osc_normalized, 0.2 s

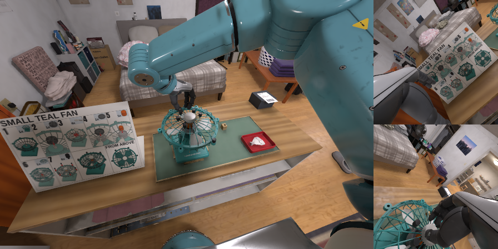R 525 -102 255, -1 -11 -99, 51 -86 9, 19, tips 15 30 124, 24 64 125, 6 64 125. L 300 427 317, 0 0 -100, -100 0 0, 96, tips 15 12 123, 21 -106 124, 4 -106 125. Base. Head -14 46. Camera 160 -20 549, 68 -17 -72, -25 -97 0

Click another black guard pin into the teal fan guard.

[0.087, 0.055, -0.034, -0.006, 0.000, 0.033, 0.60, 0.000, 0.000, 0.000, 0.000, 0.000, 0.000, 0.000, 0.000, 0.000, 0.000, 0.000, 0.000, 0.000, 0.000, 0.000, -1.00, 0.000, 0.000, 0.000, 0.000, 0.000, 0.000, 0.000, 0.000, 0.000, 0.000, 0.000, 0.000, 0.000, 0.000]
